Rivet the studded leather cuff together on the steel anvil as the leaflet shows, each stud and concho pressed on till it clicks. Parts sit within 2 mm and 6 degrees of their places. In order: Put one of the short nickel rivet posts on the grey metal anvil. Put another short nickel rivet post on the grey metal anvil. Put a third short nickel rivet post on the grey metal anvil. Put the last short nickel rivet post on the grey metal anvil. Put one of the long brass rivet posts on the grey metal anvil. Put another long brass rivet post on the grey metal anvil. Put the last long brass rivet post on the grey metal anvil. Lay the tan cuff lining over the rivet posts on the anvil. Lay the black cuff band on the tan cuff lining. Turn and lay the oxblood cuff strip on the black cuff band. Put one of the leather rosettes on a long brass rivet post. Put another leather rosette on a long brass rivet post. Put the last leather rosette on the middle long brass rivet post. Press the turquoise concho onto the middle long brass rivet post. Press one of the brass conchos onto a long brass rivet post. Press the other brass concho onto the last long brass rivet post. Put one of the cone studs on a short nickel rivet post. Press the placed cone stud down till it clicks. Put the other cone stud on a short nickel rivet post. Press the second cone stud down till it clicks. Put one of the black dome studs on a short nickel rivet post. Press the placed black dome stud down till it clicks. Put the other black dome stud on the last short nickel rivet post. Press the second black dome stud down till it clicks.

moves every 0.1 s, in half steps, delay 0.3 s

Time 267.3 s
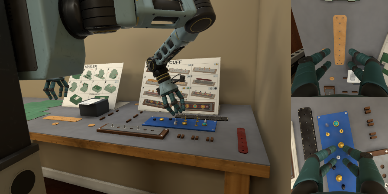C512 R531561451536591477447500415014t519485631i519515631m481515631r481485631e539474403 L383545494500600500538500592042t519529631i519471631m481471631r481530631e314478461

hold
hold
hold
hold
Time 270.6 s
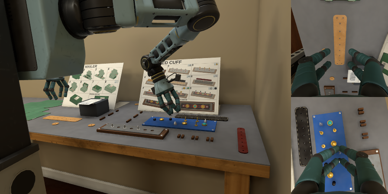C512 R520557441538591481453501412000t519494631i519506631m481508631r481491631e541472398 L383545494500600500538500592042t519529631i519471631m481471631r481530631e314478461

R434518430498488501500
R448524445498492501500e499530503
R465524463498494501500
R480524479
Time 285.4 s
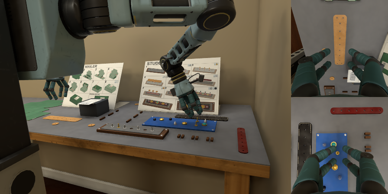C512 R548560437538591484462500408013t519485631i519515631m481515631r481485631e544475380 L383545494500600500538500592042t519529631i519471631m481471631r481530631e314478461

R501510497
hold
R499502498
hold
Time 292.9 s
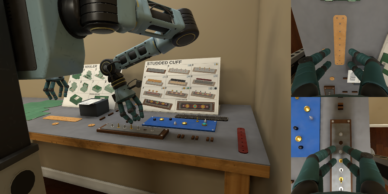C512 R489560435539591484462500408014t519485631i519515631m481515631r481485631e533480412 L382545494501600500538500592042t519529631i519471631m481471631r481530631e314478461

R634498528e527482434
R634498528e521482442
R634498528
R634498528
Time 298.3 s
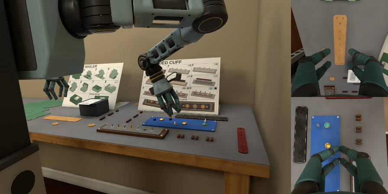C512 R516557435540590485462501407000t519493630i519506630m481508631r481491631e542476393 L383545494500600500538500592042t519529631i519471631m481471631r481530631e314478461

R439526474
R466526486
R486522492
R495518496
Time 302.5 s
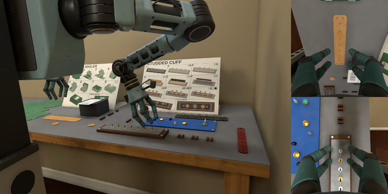C512 R503560429538591485465499406039t519473631i519528631m481527631r481473631e540479400 L382545494501600500538500592042t519529631i519471631m481471631r481530631e314478461

R625476538502472511500 L501594497
R626472540502470511500 L499600498500498500500
R624470541502470511500 L499580498
R624470541505470511500 L499552498
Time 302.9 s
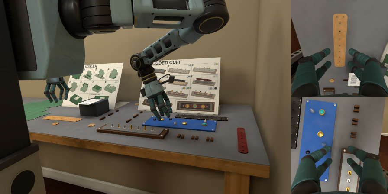C512 R520557435534594490478498402039t519473631i519528631m481527631r481473631e544475385 L383553494500600500538500592042t519529631i519471631m481471631r481530631e315480462

R626472540505472511500 L500530496
R626470540505472511500e503490482 L499514498
R617472538504472510500e498490497
R605474537502474508500e496488509
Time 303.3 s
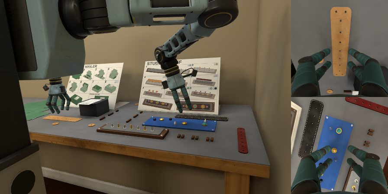C512 R540553443527596497495498400039t519473631i519528631m481527631r481473631e544474375 L383564494500600500538500593042t519529631i519471631m481471631r481530631e317483464

R584480530501480506500 L499500498
R560484522502486503500
R538488512501490502500
hold
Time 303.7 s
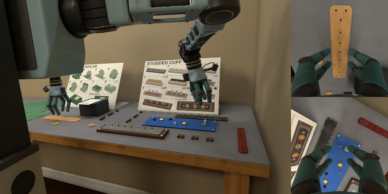C512 R560548449521598501510499401039t519473631i519528631m481527631r481473631e544472375 L383565494500600500538500593042t519529631i519471631m481471631r481530631e317483464

hold
hold
hold
hold
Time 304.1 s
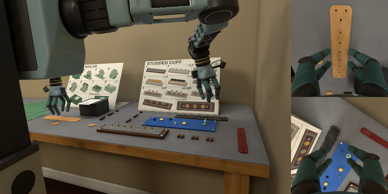C512 R564547451521598503514500401039t519473631i519528631m481527631r481473631e544472376 L383565494500600500537500593042t519529631i519471631m481471631r481530631e317483464

hold
R497500499
L497500499
hold
R497498499
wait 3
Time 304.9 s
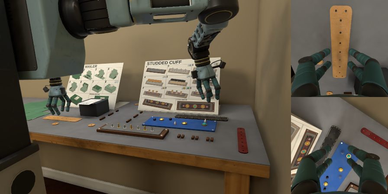C512 R563547451521598503514500401039t519473631i519528631m481527631r481473631e544472376 L383565494500600500538500593042t519529631i519471631m481471631r481530631e317483463

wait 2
L500512500500502500500
L502524499
L502532499
L500532500
L499526498
L499520498
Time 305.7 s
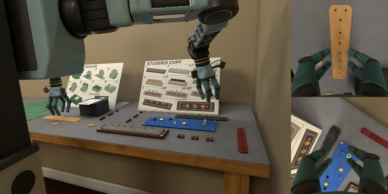C512 R563547451521598503514500401039t519473631i519528631m481527631r481473631e544472376 L383567495500600500538500592042t519529631i519471631m481471631r481530631e318484464

L499512498
L499508498
L499504498
hold
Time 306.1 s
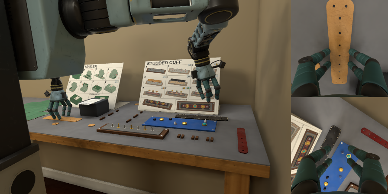C512 R563547451521598503514500401039t519473631i519528631m481527631r481473631e544472376 L383571495500600500538500592042t519529631i519471631m481471631r481530631e319485465

hold
hold
hold
Lt500495500i500505500m500505500r500495500
hold
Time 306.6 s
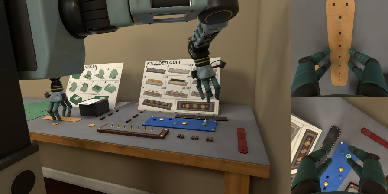C512 R563547451521598503514500401039t519473631i519528631m481527631r481473631e544472376 L383572495500600500538500592042t519529631i519471631m481471631r481530631e319486465

Lt500495500i500505500m500505500
Lt500495500i500505500m500505500r500495500
Lt500499500i500505500m500505500r500495500
Lt500498499i500503499m500503499r500498499
Lt500494498i500508498m500508498r500493498
Lt500491497i500513496m500513496r500487496
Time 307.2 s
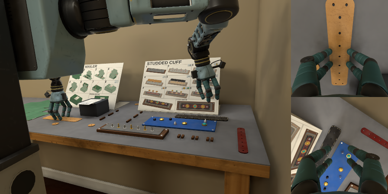C512 R563547451521598503514500401039t519473631i519528631m481527631r481473631e544472376 L383572495500600500538500592034t519525631i519475631m481475631r481525631e319486465

Lt500490497i500514496m500514496r500486496
L499498498
L499492498
L499484498
L499472498
L499464498
L502460492
L508460479
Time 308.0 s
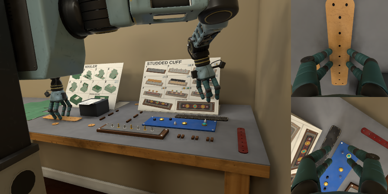C512 R563547451521598503514500401039t519473631i519528631m481527631r481473631e544472376 L383570495500600500538500592034t519525631i519475631m481475631r481525631e319485464

L524464455
L548468428
L571476414
L588484413
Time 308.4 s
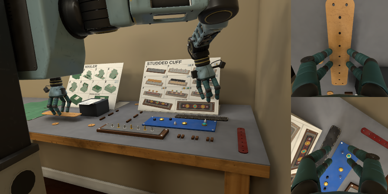C512 R563547451521598503514500401039t519473631i519528631m481527631r481473631e544472376 L384563492500600500538500592034t519525631i519475631m481475631r481525631e317483464

R499500498 L597492421e574516551
L602498430
L605500438
L606500444
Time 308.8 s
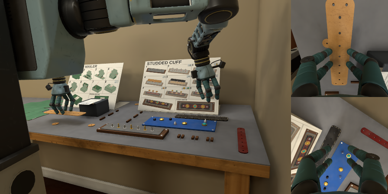C512 R563547451521598503513500401039t519473631i519528631m481527631r481473631e544472376 L400560477500600500538500592034t519525631i519475631m481475631r481525631e324485469

L608498447
L611498451
L613498454
L612498457
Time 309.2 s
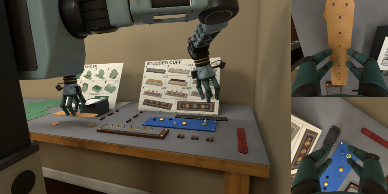C512 R563547451521598503514500401039t519473631i519528631m481527631r481473631e544472376 L416560469500600500538500592034t519525631i519475631m481475631r481525631e341490477

L613498459
L613498459
L614500460e621512487
L614498460e621504479
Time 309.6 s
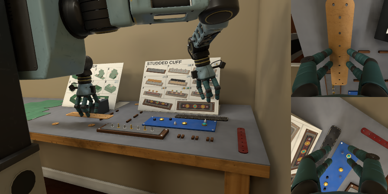C512 R563548451521598503514500401039t519473631i519528631m481527631r481473631e544472376 L435560462499600500538500592034t519525631i519475631m481475631r481525631e362494480

L613498463e616504471
L613498463
L612500461
L611500460
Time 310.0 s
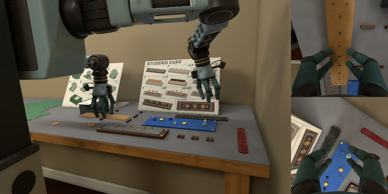C512 R563548451521598503514500401039t519473631i519528631m481527631r481473631e544472376 L454560455499600500538500592033t519525631i519475631m481475631r481525631e382495477

L605500461
L595500463
L574500468
L554502476
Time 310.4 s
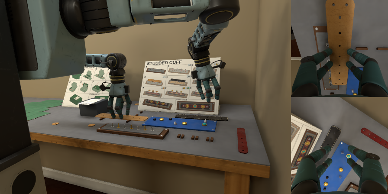C512 R563548451521598503514500401039t519473631i519528631m481527631r481473631e544472376 L473561449499600500538501592033t519525631i519475631m481475631r481525631e400496468

L531504486
L513510494
L503510498
L498510501
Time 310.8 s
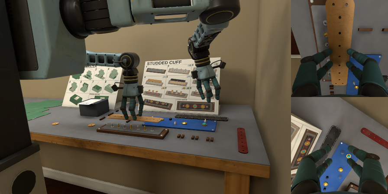C512 R563548451521598503513500401039t519473631i519528631m481527631r481473631e544472376 L484561444500600500538500592033t519525631i519475631m481475631r481525631e410496460

hold
L497502499
hold
hold
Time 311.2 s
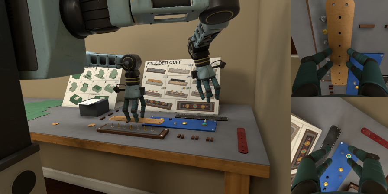C512 R563548451521598503514500401039t519473631i519528631m481527631r481473631e544472376 L485563444500600500538500592033t519525631i519475631m481475631r481525631e410496459

hold
hold
L496498500
hold
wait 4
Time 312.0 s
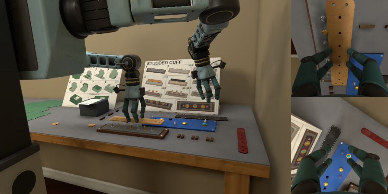C512 R563548451521598503514500401039t519473631i519528631m481527631r481473631e544472376 L485563444500600500538500592033t519525631i519475631m481475631r481525631e410496460

hold
L493498488
L487498475
L481500462
L478500457
L479500459
L482500467
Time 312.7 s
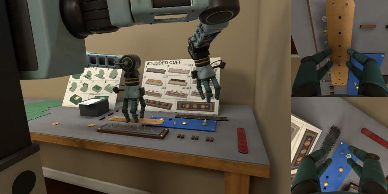C512 R563548451521598503514500401039t519473631i519528631m481527631r481473631e544472376 L484563442500600500538500592033t519525631i519475631m481475631r481525631e410497460

L489502479
L493502488498500501500
L497504495
L496504498
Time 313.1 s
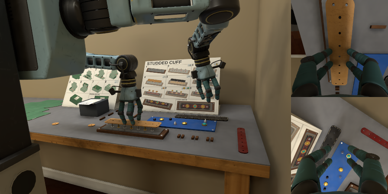C512 R563547451521598503514500401039t519473631i519528631m481527631r481473631e544472376 L481563436500600500538500592033t519525631i519475631m481475631r481525631e409497460

L497506499
L497506499
L497508499
L497508499
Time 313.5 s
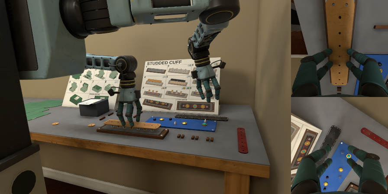C512 R563548451521598503514500401039t519473631i519528631m481527631r481473631e544472376 L481564435500600500538500592033t519525631i519475631m481475631r481525631e409498460

L497510499
L497510499
L496512498
L498512497
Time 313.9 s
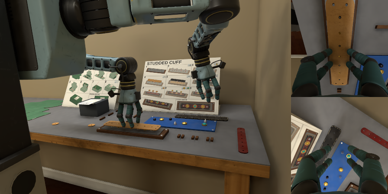C512 R563548451521598503514500401039t519473631i519528631m481527631r481473631e544472376 L481565435500600499538501592033t519525631i519475631m481475631r481525631e409499460

hold
L499504498
L497500499
hold
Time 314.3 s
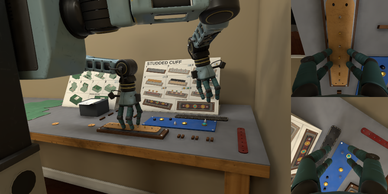C512 R563548451521598503514500401039t519473631i519528631m481527631r481473631e544472376 L481568435500600499538501592033t519525631i519475631m481475631r481525631e409499459

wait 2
Lt500491498i500512497m500512497r500488497
Lt500496499i500506498m500506498r500494498
Lt500502500i500498500m500498500r500502500
Lt500504500i500495500m500495500r500504500
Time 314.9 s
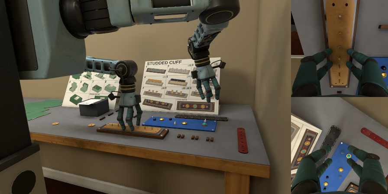C512 R563548451521598503514500401039t519473631i519528631m481527631r481473631e544472376 L481568435500600499538501592034t519525631i519475631m481475631r481525631e409499459

Lt500505500r500505500
Lt500503500
Lr500502500
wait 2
L497496499
L497486499
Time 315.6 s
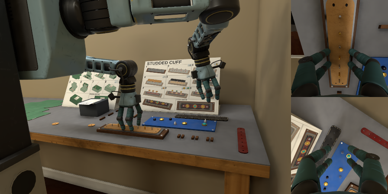C512 R563548451521598503514500401039t519473631i519528631m481527631r481473631e544472376 L481568435500600499538501592042t519530631i519470631m481470631r481530631e409499459

L497470499
L494458501
L486452504501500502500
L464450515502500503500
L432450528501498506500
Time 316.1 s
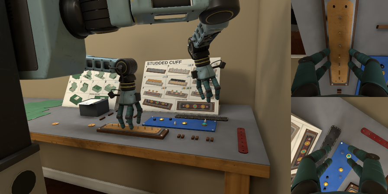C512 R563548451521598503514500401039t519473631i519528631m481527631r481473631e544472376 L481564435500600500538500592043t519530631i519470631m481470631r481530631e409498460

L403456541502496508500
L385468550504494510500
L375482553503494512500
L374492554503494512500
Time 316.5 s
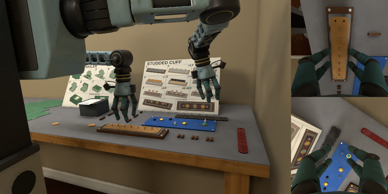C512 R563548451521598503514500401039t519473631i519528631m481527631r481473631e544472376 L472556439498600501538500593043t519530631i519470631m481470631r481530631e402495467

L372496555503494512500
L372498555503494512500
R496504505501506502500 L372500555504494514500
R492514517501516506500 L372500555504496514500
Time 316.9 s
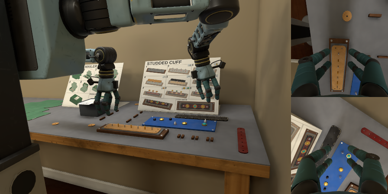C512 R563548451521598503514500401039t519473631i519528631m481527631r481473631e544472376 L449554449492600503534500594043t519530631i519470631m481470631r481530631e386493477

R487532536502534515500 L372498555504496514500
R480552559502554522500 L372498555503494512500
R476558571504566526500 L372498555503494512500
R475552574504566526500 L372500555503494512500
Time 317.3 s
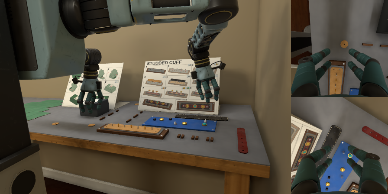C512 R562551454516599501502501400039t519473631i519528631m481527631r481473631e544472380 L428553458485599505531500595043t519530631i519470631m481470631r481530631e367490481

R479542558505554520500 L374498554503494512500
R485534537504536514500 L373498553503494512500
R492528517502520508500 L373498553503494512500
R495522508 L371498554504494514500
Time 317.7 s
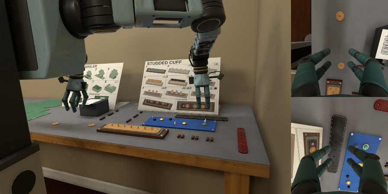C512 R559559465503600499470500405039t519473631i519528631m481527631r481473631e541476395 L410553467480598505528501596043t519530631i519470631m481470631r481530631e347487479

R497516502 L372498555504494514500
R497510499 L372500555504494514500
L379500551505496511500
R499502498 L390500547504496510500
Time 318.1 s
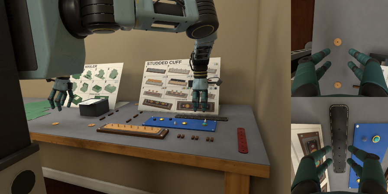C512 R558564467499600500462499408039t519473631i519528631m481527631r481473631e540478399 L390553476474596506525501597043t519530631i519470631m481470631r481530631e329483473

L410498537502496508500
L434498526
L458500516501498506500
hold
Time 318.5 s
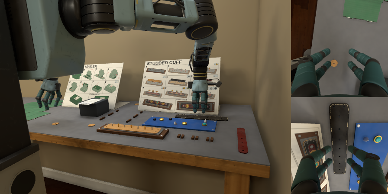C512 R558564467500600500462500408039t519473631i519528631m481527631r481473631e540479399 L370553484468595507522500597043t519530631i519470631m481470631r481530631e317480463

hold
hold
hold
hold
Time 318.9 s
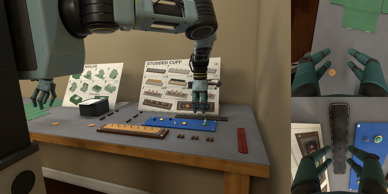C512 R558565467500600500462500408039t519473631i519528631m481527631r481473631e540479399 L366553486466594507522500598043t519530631i519470631m481470631r481530631e314480461

hold
hold
L501500497
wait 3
R500510496
R500520496
R500528496
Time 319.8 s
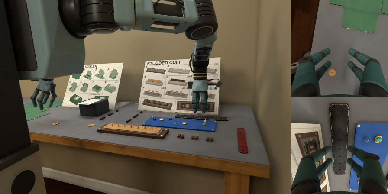C512 R558564467500600500462500408039t519473631i519528631m481527631r481473631e540479399 L366553486466594507522500598043t519530631i519470631m481470631r481530631e314480461

R499528498
R499524498
R499520498
R499512498
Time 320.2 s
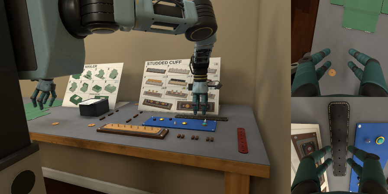C512 R558568467499600500462500408039t519473631i519528631m481527631r481473631e539480400 L366553486466594507522500598043t519530631i519470631m481470631r481530631e314480461

R499508498
R499504498
hold
hold
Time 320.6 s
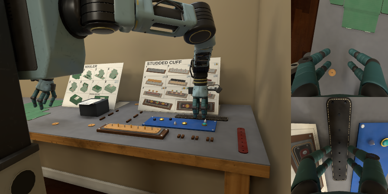C512 R558571467499600500462500408039t519473631i519528631m481527631r481473631e539482401 L366553486466594507522500598043t519530631i519470631m481470631r481530631e314480461

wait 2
Rt500506500i500495500m500495500r500505500
hold
Rt500506500i500495500m500495500r500505500
Rt500506500i500495500m500495500r500505500
